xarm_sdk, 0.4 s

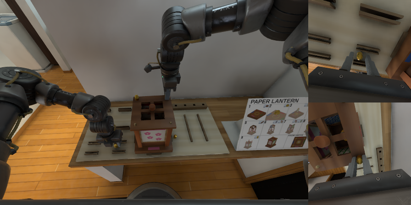R 514 -65 280, 0 0 -100, 100 4 0, 17. L 378 209 39, -1 0 -100, 5 -100 0, 36. Base. Head 0 48. Camera 129 -8 656, 67 0 -74, 0 -100 -1
right.set_servo_cartesian([514.4, -65.2, 279.9, -179.9, 0.1, 92.4])
right.set_gripper_position(131)
left.set_servo_cartesian([377.6, 209.1, 39.3, -179.9, 0.6, 2.6])
left.set_gripper_position(276)
base.move(0.0, 0.0, 0.0)
head.move(0.0, 47.9)

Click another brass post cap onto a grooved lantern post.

right.set_servo_cartesian([514.1, -65.3, 281.7, -179.9, 0.1, 92.4])
right.set_gripper_position(0)
left.set_servo_cartesian([376.2, 209.2, 29.0, -179.9, 0.0, 2.6])
